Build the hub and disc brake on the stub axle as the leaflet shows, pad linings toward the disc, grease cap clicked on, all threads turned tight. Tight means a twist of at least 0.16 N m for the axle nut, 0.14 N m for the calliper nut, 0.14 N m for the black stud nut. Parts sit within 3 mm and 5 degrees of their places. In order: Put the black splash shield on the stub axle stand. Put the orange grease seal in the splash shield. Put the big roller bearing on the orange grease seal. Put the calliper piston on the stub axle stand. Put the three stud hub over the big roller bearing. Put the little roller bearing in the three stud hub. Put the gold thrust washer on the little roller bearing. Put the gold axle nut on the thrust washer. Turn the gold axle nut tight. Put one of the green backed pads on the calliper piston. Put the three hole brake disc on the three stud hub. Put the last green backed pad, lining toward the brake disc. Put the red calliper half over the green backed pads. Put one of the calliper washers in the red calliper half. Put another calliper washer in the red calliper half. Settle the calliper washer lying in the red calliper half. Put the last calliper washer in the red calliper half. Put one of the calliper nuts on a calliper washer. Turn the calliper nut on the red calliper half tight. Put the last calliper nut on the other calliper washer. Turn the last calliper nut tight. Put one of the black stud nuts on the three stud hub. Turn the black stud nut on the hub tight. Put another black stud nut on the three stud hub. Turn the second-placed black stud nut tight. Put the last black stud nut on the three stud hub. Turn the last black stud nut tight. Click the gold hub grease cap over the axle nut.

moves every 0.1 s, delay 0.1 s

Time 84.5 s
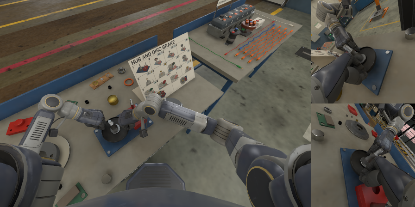C557 R464649308494600498400494502000t515542624i517552626m507545563r490543556l478542551e566614290 L430649308508600498400508498000t516460623i517450624m506455563r490457556l478458551e393609237 E500557

hold
Rt504517493i504481492 Lt501485494i503517492
Rt501504499i501495499 Lt500497499i500504499
Rt500499500i500501500 Lt500501500i500499500
Rt500498500i500502500 Lt500502500i500498500
Rt500497500i500503500 Lt500503500i500497500
Rt500495500i499505499m500500501r500500501l500500501 Lt500505500i499494500m500500501r500500501l500500501
Rt500492500i499509499m500499505r500498503l501498503 Lt500505501i499492500m500502504r500500503l501502503
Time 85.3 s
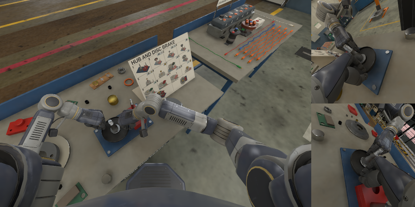C557 R464649308494600498400494502000t515539624i516555626m507545563r490543556l478542551e566614290 L430649308508600498400508498000t515463623i517446625m506455563r490457556l478458551e393608238 E500557

Ri499510499m500499504l501497504 Lt500504500i499492500m500503506r500501504l501503504
Ri499507500m500500505r500498506l500499503 Lt499503501i499496501m500500505r500502507l500501503
Ri500501500m499501504l500499502 Lt500502500m500500503r500501504l500500502
R500497499m499499506l500500502 L501497499m500500502r500499503l500500502
R501489499i500498500r500500502 L501490499m500500502r500500502e495495501
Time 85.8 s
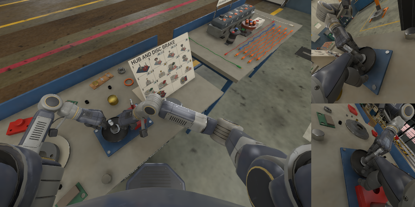C557 R464649308494600498400494502007t515532624i515564625m506545570r490540563l478540555e566614290 L430649308508600498400508498006t515468624i515438626m507457569r490459563l478460555e393608237 E500557

R501480499m500499504r500500502l500500502 L501481499m500500502r500501503l500500502e493492502
R501472499r500500502 L501472499m500500502e492491504
R501465499r500500502l500500502 L501464499m500500502l501500502e490489506
R501456499 L501456499m500500502e487485509
R500454498 L501454499m500500502e486483511
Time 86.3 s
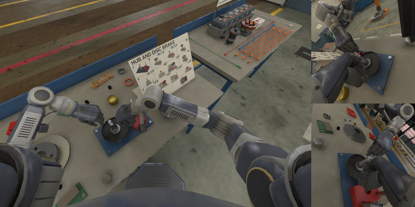C557 R464635308494600498400494502006t515532624i515563625m506543574r490540566l478540558e566610295 L430635308508600498400508498006t515469624i515438626m507457572r490460566l478460558e389605239 E500557

R500462498l501500501 L501463499l500501501e489486510
R501475498 L501475499e493490507
R501488499 L501487499e496495504
hold
hold
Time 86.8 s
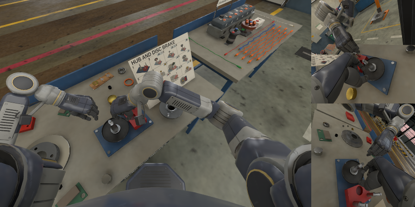C557 R464621308494600498400494502006t515532624i515563625m506543574r490540566l479540559e563603302 L430621308508600498400508498006t515469624i515438626m507457574r490460566l478461559e384598243 E500557

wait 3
L502500499
hold
hold
R510499500500502500500 L503503508499497499500t500502501i500498500
R521498501500503500500 L506507520498492498500t500510500i500490499
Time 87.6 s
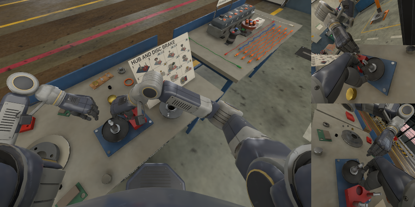C557 R464621308494600498400494502006t515532624i515563625m506543574r490540566l479540559e563603302 L430621308508600498400508498006t515469624i515438626m507457574r490460566l478461559e384598243 E500557

R535497502500505500500 L509511535497486497500t500518500i500482499
R547496503500507500500e535508480 L511515546495480495500t500524500i500476500e506505525
R556495504500509499500 L513519553493474494500t500523500i500478500e508506525
R562494504500511498500 L513520555492469493500e511508524
R564494504500512498500 L512519554492468492500e512510521
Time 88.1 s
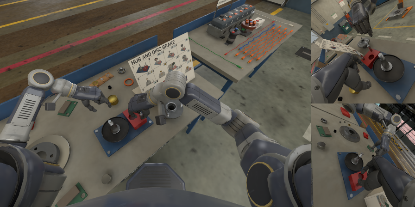C557 R484619310494600499401494513006t515532624i515563625m506543574r490540566l479540559e579607293 L435628328517598493406514468044t515493625i515412626m507457574r490460566l478461559e387601254 E500557

R564494504500513498500 L511519552492468492500t500502500e513510520
R564494504499514498500 L511518550492467493500e513509519
R564494504499514498500 L511518549493467493500e513507518
R564495505500514498500 L511518550493467493500e513505520
R564494505500514498500 L511518551492467493500e515503524
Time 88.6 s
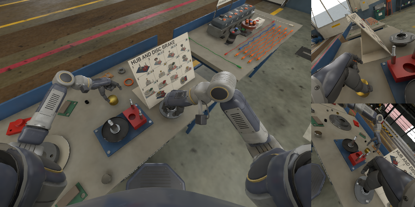C557 R518616313496600500407497537006t515532624i515563625m506543574r490540566l479540559e596612270 L441639356536593492443515419053t515500625i515407625m507457574r490460566l478461559e393605265 E500557

R564494505499514498500 L511519553492468492500e517501529
R564494505499514498500 L512520554493468492500e518497534
R564495505500513498500 L512520554493471494500
R563495505500512499500 L512518550494475495500
R558495504500510499500 L509513538497482496500
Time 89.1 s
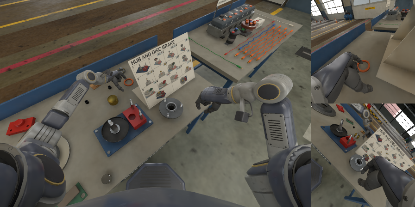C557 R552613316499600500420499560006t515532624i515563625m506543574r490540566l479540559e602612251 L447649386550587503498504400053t515500625i515407625m507457574r490460566l478461559e402604282 E500557

R551495503500508498500 L506508525499489498500
R538495502500506499500 L502503513500494499500
R524497501
R511498500500501499500
R503499500
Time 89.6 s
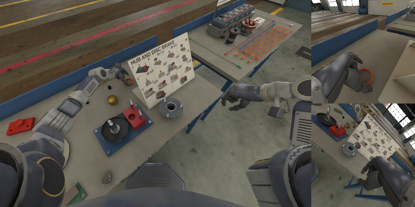C557 R576611318499600500429499570006t515532624i515563625m506543574r490540566l479540559e604610244 L450654398553585509517500401053t515500625i515407625m507457574r490460566l478461559e410602291 E500557

hold
hold
hold
hold
R499499498 L499499499
R498499498
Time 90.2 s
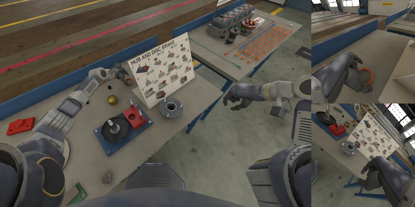C557 R577611319500600500429500571006t515532624i515563625m506543574r490540566l479540559e605609244 L450654398552585509517500401053t515500625i515407625m507457574r490460566l478461559e410602291 E500557

L499498499
hold
hold
hold
L499506498
L498513497
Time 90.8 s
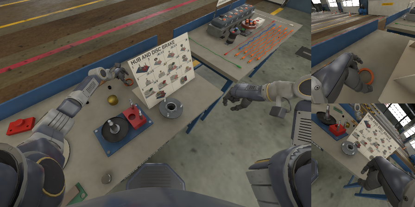C557 R577611319500600500429500571006t515532624i515563625m506543574r490540566l479540559e605609244 L450654398552585509517500401053t515500625i515407625m507457574r490460566l478461559e410602291 E500557

L499516497499500501500
L499514499
L500508499
hold
L500503498t499499500
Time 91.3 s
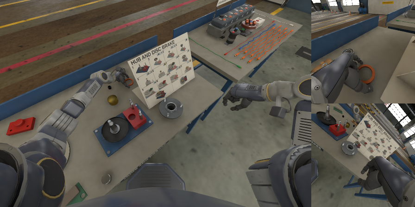C557 R577611319500600500429500571006t515532624i515563625m506543574r490540566l479540559e605609245 L449660398552585509517500401054t516501624i516407625m507457574r490460566l478461559e412603292 E500557

hold
Lt498499500
Lt498496500i499505501
L500503498500500500500t498495500i499506500
Lt499495500
L500503498t499494500
Li500504500
Lt499494500
Lt499496500i500505500m500500499r500500499l500500499
Lt498496500i499505500m500500498r500500498
Li499506500l501499498
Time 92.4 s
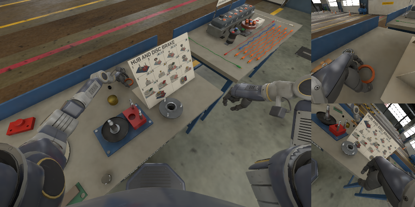C557 R577611319500600500429500571006t515532624i515563625m506543574r490540566l479540559e605609245 L449660398552585509517500402046t517496624i516412625m507457573r490460565l478461559e412603292 E500557

Lt498496500m500500498r500500498
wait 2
Lt499498500i500501500
L500501498
L500493498500501500500m500500501r500500501
L500481498500503500500t498498500l500500501e492492502
L500464499500505500500i500503500e488485505
L500452499500507500500e487481507
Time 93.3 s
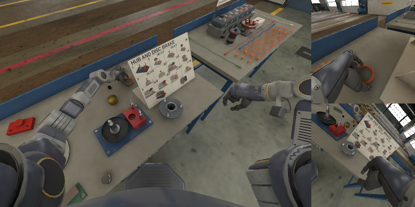C557 R577611319500600500429500571006t515532624i515563625m506543574r490540566l479540559e605609244 L450657398552585508515500401043t516493624i515414625m507457572r490460564l479460557e410602291 E500557

L500446499500510500500e489479509
L500444500500511500500e491477511
L500444498500512500500e493476512
L500445493500514500500e493476510
L499449481500516499500t501498500e490481504
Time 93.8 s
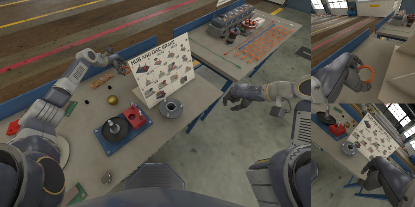C557 R577611319500600500429500571006t515532624i515563625m506543574r490540566l479540559e605609244 L450629398552585499498500400042t515493624i515416625m507457572r490460564l479460558e404591296 E500557

L499456468499518499500t500498500i500502500e486486496
L498468452499519500500e482496485
L497482440500520500500e480507475
L497493435500519499500e481514470
L497499433499518499500m500500501e484517467
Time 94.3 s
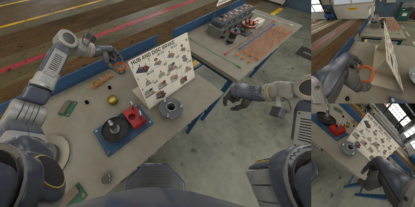C557 R577611318500600500429500571006t515532624i515563625m506543574r490540566l479540559e605609244 L449609377549585482465500406041t515492624i515417625m507457572r490460564l479460558e395587290 E500557

L498501433499517500500e487517466
L498501433499516500500e489517465
L498501432499516499500e491516464
L498502433499515499500e494516463
L498507435499514500500e498517462
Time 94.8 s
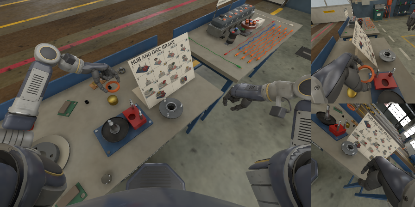C557 R577611319500600500429500571006t515532624i515563625m506543574r490540566l479540559e605609245 L447608341541585468438500421040t515492624i515417625m507457573r490460564l479460558e388596270 E500557

L498512439499513500500e503519462
L499519451499510500500e507520466
L500526465499506500500t501498500i500502500e511520470
L500532477499503500500e513519474
L500534485e515517478
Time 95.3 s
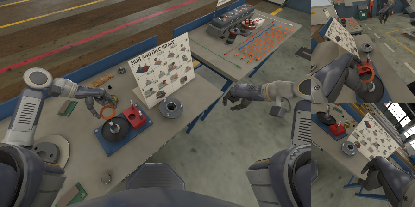C557 R577611319500600500429500571006t515532624i515563625m506543574r490540566l479540559e605609245 L446615314534585460424500435040t515492624i515417625m507457573r490460564l479460558e390606251 E500557

L500535491t500498500e515515482
L500536495e514513486
L500536498e513512490
L500535499e512510492
L500530499e510508494
